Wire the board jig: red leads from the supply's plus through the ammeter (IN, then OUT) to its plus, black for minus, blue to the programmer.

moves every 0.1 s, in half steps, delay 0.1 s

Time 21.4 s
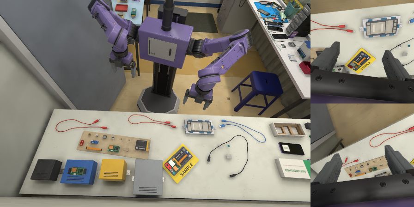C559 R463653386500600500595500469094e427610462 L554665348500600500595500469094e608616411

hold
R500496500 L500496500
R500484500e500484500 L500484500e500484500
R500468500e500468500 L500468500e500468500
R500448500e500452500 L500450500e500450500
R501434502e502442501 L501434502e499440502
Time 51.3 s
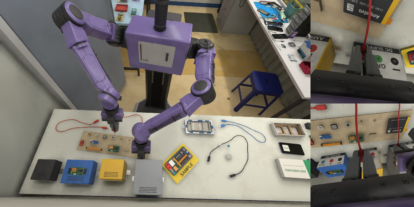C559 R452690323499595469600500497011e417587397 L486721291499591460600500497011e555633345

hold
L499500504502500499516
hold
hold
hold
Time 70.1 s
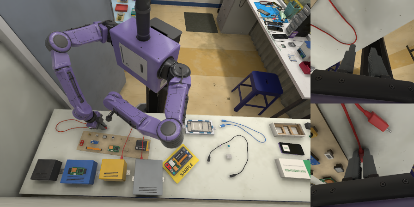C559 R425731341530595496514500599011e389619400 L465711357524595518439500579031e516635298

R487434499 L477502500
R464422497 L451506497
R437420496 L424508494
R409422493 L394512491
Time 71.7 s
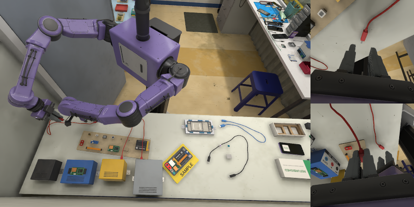C559 R375693338530595496514500599011e379612416 L411717353525595519439500580031e475641322

hold
R500500500
hold
R499500498
R499500490 L500500500500502500500
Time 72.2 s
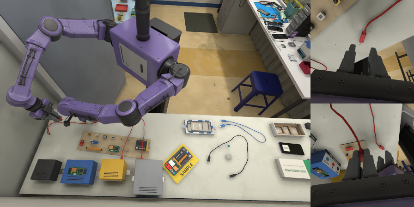C559 R374692338530595496514500599011e379612416 L410717352524595518439500580031e475641322

R500500477 L500500500500506500500
R498500455 L502500499500510500500
R498500432 L501500498500512500500
R497500418 L501500498500512500500
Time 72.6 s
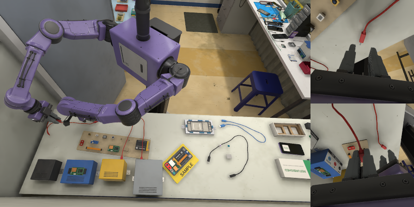C559 R374692334530595496514500599011e380613413 L410717352525595518442500581031e474641323

R497498412 L501500498500510500500
R499500426 L502500499500508500500
R499500444
hold
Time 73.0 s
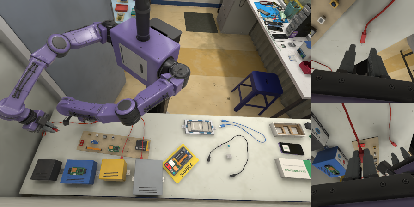C559 R373692321530595496514499599011e387623401 L410717352525595516446500584031e474641323

R500498485
hold
hold
hold
hold
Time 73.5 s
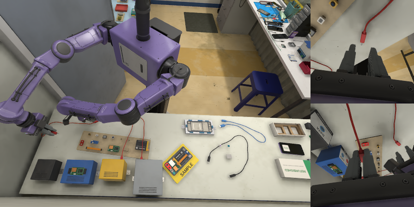C559 R373692318530595496515500599011e391627396 L410717352526595516447500585031e474640323

L500512500
L500526500
R500500500 L500548500
L500562500
L500564500
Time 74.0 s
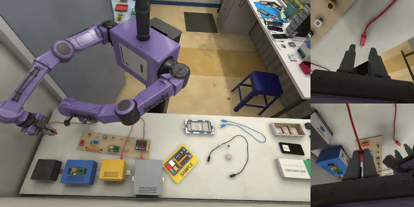C559 R373692318530595496515500599011e391627396 L410721352526595516447500585031e474642324

L500558500
L502542499
L500526500
hold
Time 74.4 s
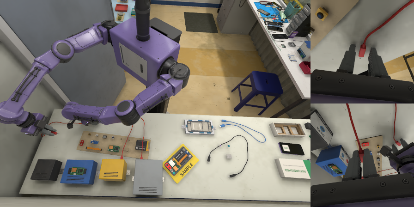C559 R373692318530595496515500599011e391628396 L410730352526595516447500585031e473648326

hold
L500502500
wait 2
L500502500500500500469
hold
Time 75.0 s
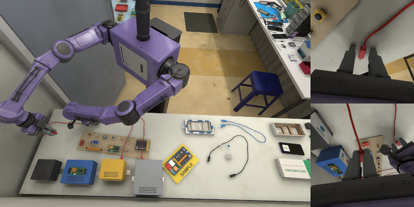C559 R373692318530595496515500599011e391628396 L410731352526595516447500585031e473649327

hold
hold
L500496500
L502488499
L504470499500504500500
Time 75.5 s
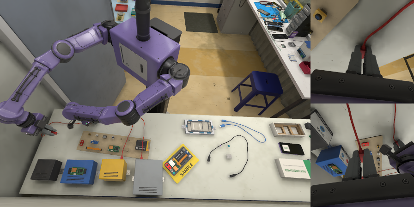C559 R373692318530595496515500599011e391628396 L410731352526595516447500585011e473649327

L509448495500512500500
R502498501500502500500 L516432490500522500500
R503494503500506500500 L522424484499534498500
R505486505500514500500 L527424478499542498500
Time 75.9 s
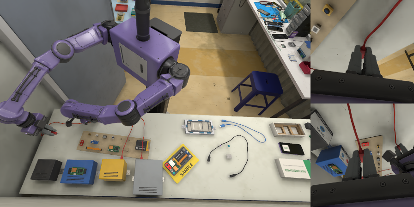C559 R373692318530595495515500599011e391627396 L411723351526595514453500588011e474644324

R508476508500524500500 L531424477499548498500
R513466511500536500500 L533424477501550498500
R516460514500544500500e474430550 L533424477502552499500
R519456516500548500500e477430554 L533424475500552500500
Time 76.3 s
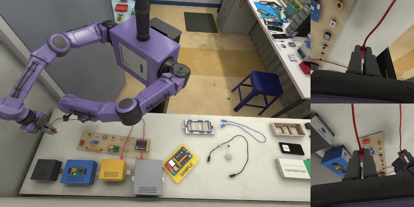C559 R375689319529595492528500596011e389621400 L416711348529595507476500597011e476635321

R519454516499550498500 L533424475500552500500
R519454516499550498500 L532424473499552498500
R517454516499550498500 L533424475499552498500
R517454518500550500500 L532424473499552498500
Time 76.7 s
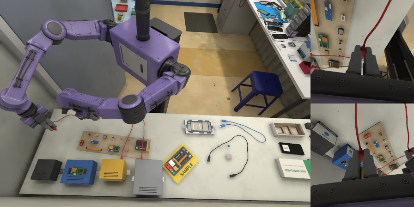C559 R377682322526595484552500585011e385610408 L421699344530595499505500600011e480625318

R520454520500550500500 L533424475499552498500
R528456526500552500500 L538426471499552498500
R539458535500552500500 L544430465500552500500
R551462550502552499500 L560434453500550500500
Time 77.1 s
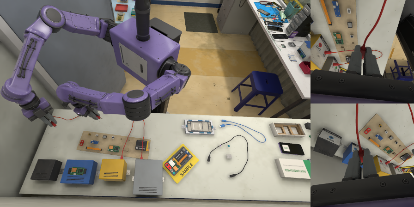C559 R381675325520595477574500568011e387600415 L426688339529595490532500595011e485614317

R563466566502550499500 L579440439500550500500
R574468573502548499500 L597446428499550498500
R576472575500546500500 L610450423499550498500
R568476567500542500500 L615452419499548498500
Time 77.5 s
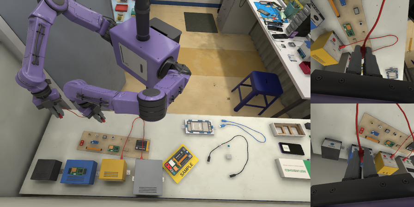C559 R390669334514595472589500545011e393586425 L438679330524595483557501582011e498605312

R552482554502532499500 L618454416499548498500
R535488536502522499500 L614454417499548498500
R518494520 L611456418499546498500
L595462429499540498500
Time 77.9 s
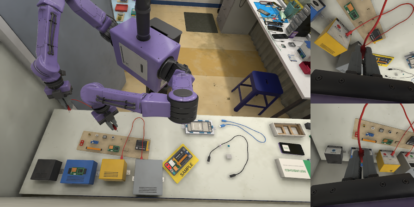C559 R398666342508595471596500529011e401576433 L456671317519595476576501565011e521599307

L574470445499532498500
L548480464499520498500
L526490481499512498500
hold
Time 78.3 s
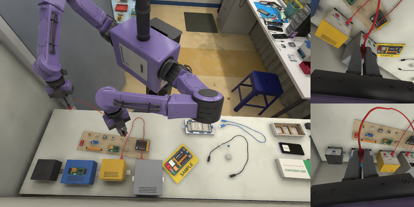C559 R399666343508595471596500528011e402575433 L468667309515595474586501551011e539599308

hold
hold
hold
hold
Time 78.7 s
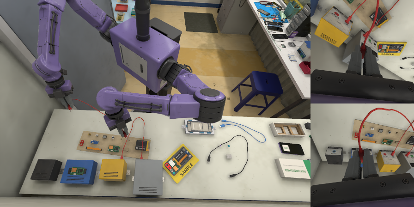C559 R398666343508595471596500528011e402575433 L468666308515595473587500550011e541599308

hold
hold
hold
hold
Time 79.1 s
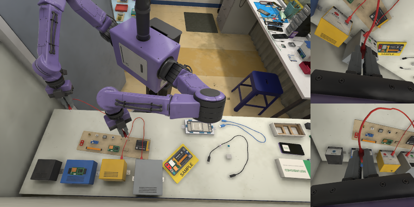C559 R399666343508595471596500528011e402575433 L468666308515595473587500550011e541599308

hold
hold
hold
B500500507
B500500523
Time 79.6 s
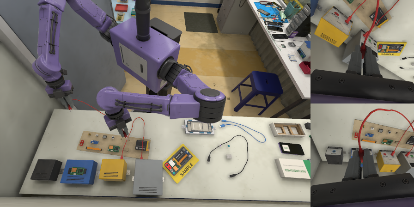C559 R399666343508595471596500528011e402575433 L468666308515595473587500550011e541599308

R502500499 L502498499 B500500542
L506500498 B500500554
B500500554
R503500497 B500500542
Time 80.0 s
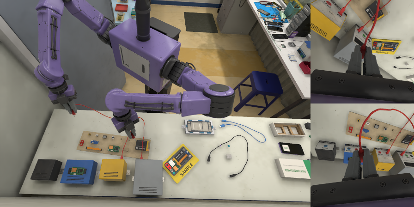C559 R407666334511595472593500537011e402575424 L479666306518595475581500558011e552599313

B500500522
R495500503 L495498503
L493498504
hold
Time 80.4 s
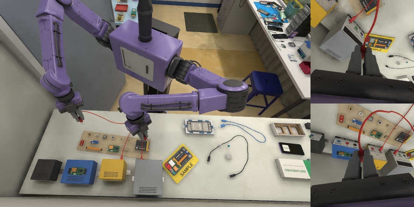C559 R415666326513595473589500545011e402575416 L490666305520595476577500564011e561599318

L500500500
hold
hold
hold
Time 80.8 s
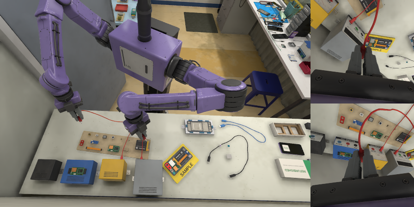C559 R414666327513595473590500544011e402575417 L489666305520595476577500564011e561599318

hold
hold
hold
hold
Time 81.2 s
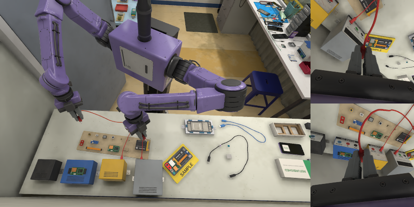C559 R414666327513595473590500544011e402575417 L489666306520595476577500564011e561599318

hold
R497502505500504500500 L490502509500504500500
R496504509500508500500 L479504520500512500500
R493508519500518500500 L459506538500522500500
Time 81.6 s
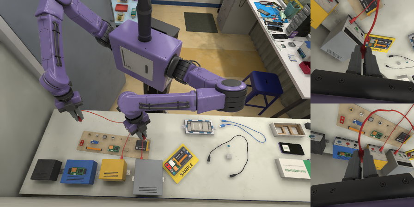C559 R414666327513595473590500544011e402575417 L489666306520595476577500564011e561599318

R489512528500526500500 L440510554500532500500
R485516535500532500500 L423512568500540500500
R482518540500536500500 L412516580502546499500
R480520541500538500500 L407516585502548501500
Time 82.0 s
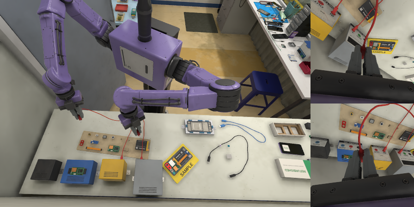C559 R413668330510595471594500533011e405573419 L481668312517595473585500552011e553597317

R480520541500538500500 L403516586502550501500
R481520538500538500500 L405518586502550501500
R484522533500536500500 L405518586502550501500
R486530518500532500500 L408520581501550502500
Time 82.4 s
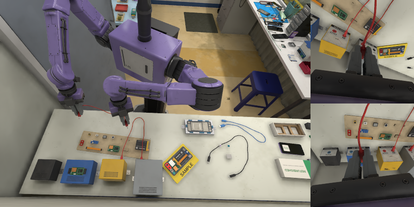C559 R410671337504595470599500514011e410570422 L466670325510595471596499529011e538595316

R488542495500524500500 L414524571501546502500
R493558465502516499500 L428534540501538502500
R496572439 L444548507502528501500
R499580421500504500500 L462562467
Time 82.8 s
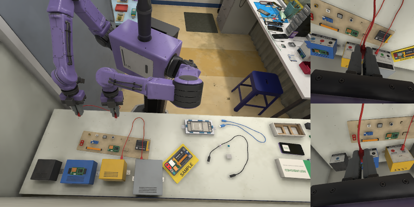C559 R408677338500595470600500499011e414570418 L453674336502595469600499504011e524596318

R501584413 L479572439
R503584410 L487578423
R503584412 L492580417
R502582415 L494582417
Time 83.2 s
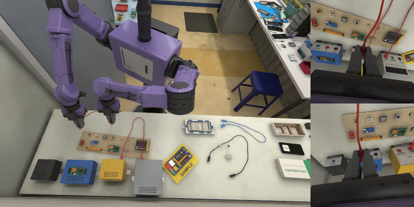C559 R408690325499596470600500497011e414578402 L448684330500596471600500497011e520602315

R501578419 L494582417
R501564434 L495580419
R501548450 L494574425
R500528471 L496558439
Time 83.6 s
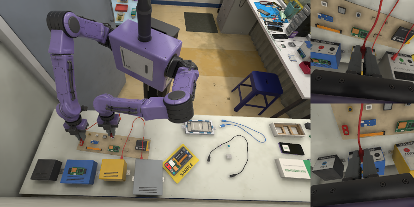C559 R408702313499595470600500497011e413590388 L447697317500596471600500497011e520609312

L499542457
L500524475
hold
hold
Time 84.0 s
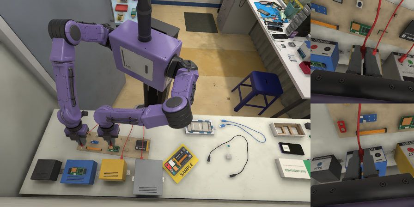C559 R408705309499595470600500497011e413594385 L447705308499596470600500497011e520614310

hold
hold
R497508497 L500508494
R492518494 L498522486
R484538486 L498542471
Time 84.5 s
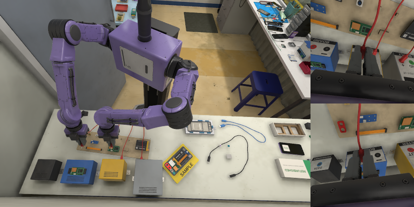C559 R408706309499595470600500497011e413594385 L447706308499595470600500497011e520614310

R477554477 L498560461
R483564469 L498570455
R493566465 L498570455
R509554462 L498554461
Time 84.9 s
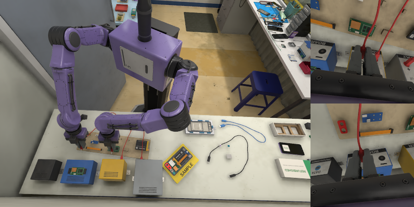C559 R405713306499595470600500497011e411601381 L446713303500595470600500497011e519619309

R519540462 L499536467
R519524464 L500518471
R512514468 L500508475
R505506472 L499502480
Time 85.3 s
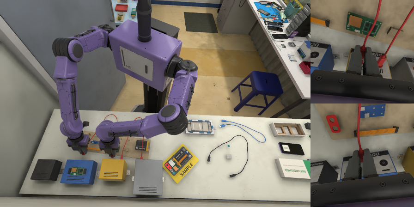C559 R407720300499595470600500497011e413609377 L446721297500596470600500497011e518624308

R500502477 L498500486
R500500484 L500500492
R501500487
hold
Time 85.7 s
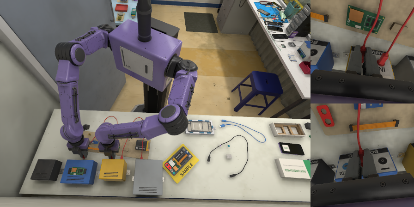C559 R408721296499595470600500497011e413613375 L446721295499596470600500497011e518625308

hold
L501500498498500501500
hold
hold
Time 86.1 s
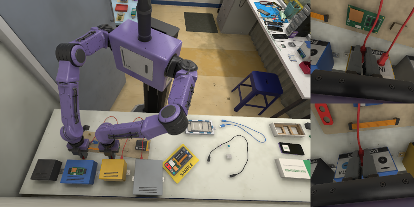C559 R408721296499595470600500497011e414613375 L446721295499596470600500497011e518625308

hold
R500500494498500501500 L500500492
R499500488 L498500486
R499500480 L498500478498500501500
R499500473496500499500 L499500473
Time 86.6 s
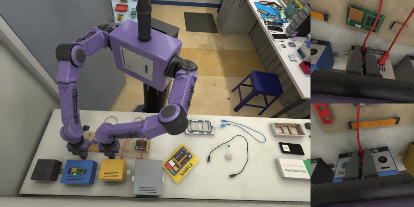C559 R408721295499595470600500497011e414614375 L446721294499595470600500497011e518625308

R498500471 L498500469496500501500
R498500471 L498500469
R498500476 L498500476
hold
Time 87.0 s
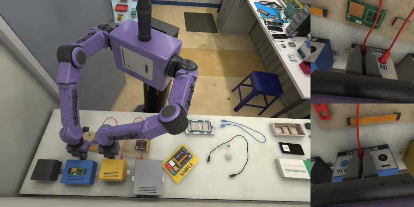C559 R407721293499595470600500497011e414616374 L446721292499595470600500497011e518625308

hold
hold
hold
R498500484496500501500 L498500484
R497500490 L497500490496500501500e502500499
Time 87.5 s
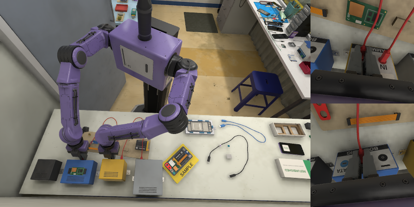C559 R407721293500595470600499497011e414617374 L446721292499595470600500497011e518626308

R499500498498500501500 L498500499498500501500
R499500504 L499498504500500500500
R499500504 L499498504
hold
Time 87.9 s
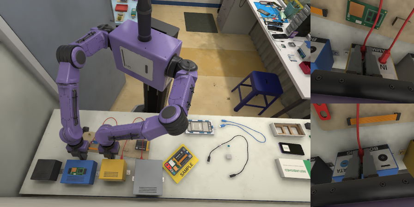C559 R407721293499595470600500497011e413615374 L446721292499595470600500497011e518626307

R499500504500500500500 L499498504
hold
L497498505
hold
R499500504502500499516 L497498505500500500516
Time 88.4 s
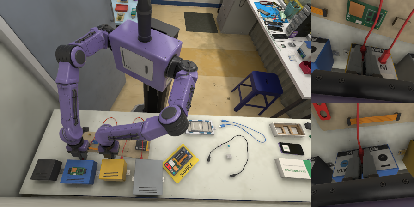C559 R407721293499595469600500497011e413614374 L446721292499595470600500497011e518625307

hold
hold
R502500501 L502500499
R502498499 L504500499
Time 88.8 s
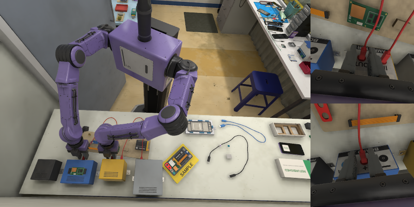C559 R407721294500595470600499497027e413614375 L445721293499595470600500497027e518625308

R503490503 L503492503
R501478512 L501478512
R500456525 L500454525
R500434537 L502434539
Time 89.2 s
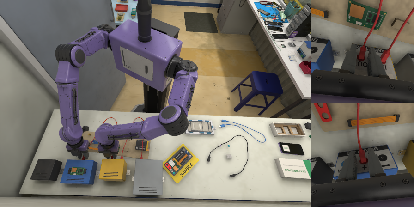C559 R407720294500595470600499497027e413613375 L446720293499595470600500497027e518625308

R501416549 L502412553
R503408557 L503398565
R504418553 L503388574
R504436545 L504390576
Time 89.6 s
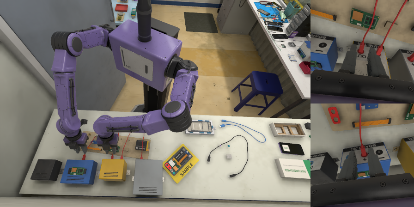C559 R407709301499595470600500497027e413601381 L446708300499595470600500497027e520617309

R502462529 L503408564
L502432547
L502460529
hold
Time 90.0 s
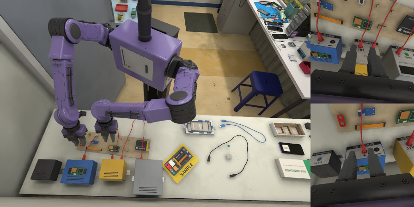C559 R408701307500595470600499497027e413593386 L446693311499595469600500497027e522607312

hold
hold
hold
hold
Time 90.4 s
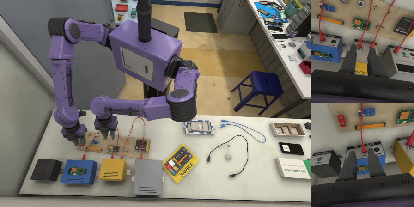C559 R408701307500595470600499497027e413593386 L446690312499595470600500497027e522606312

hold
L497498497499500502500
L489496489498502507500
L475494476493504514500
L460488461488506524500
L444480447482510534500
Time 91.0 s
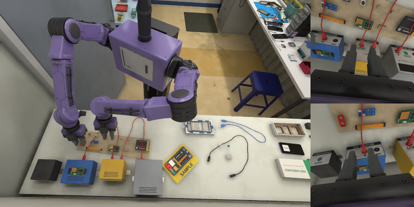C559 R408701307500595470600499497027e413593386 L445690311496595469600502496027e523606312

L429470436479512545500
L417458429477518552500e527508491
L408444428474522559500e530508490
L402430429472530564500e533508491
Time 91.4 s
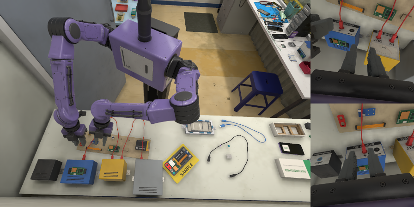C559 R408701307500595470600499497027e413593386 L435686302476588460597522489027e526608311

L400414438471536568500e539510490
L406404451471544568500e542514489
L416396471470554566500e547514489
L430396494471562562500e549518489
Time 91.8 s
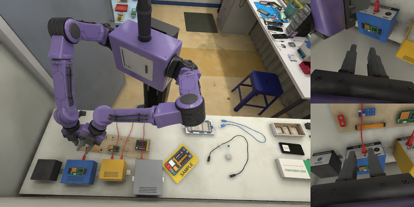C559 R408701307500595470600499497027e413593386 L420674291441567455581550469027e531609309

L447402518471572553500e551520490
L468414542470580543500e553522490
L492430562467586532500e556526491
L517450578464590520500e556530491
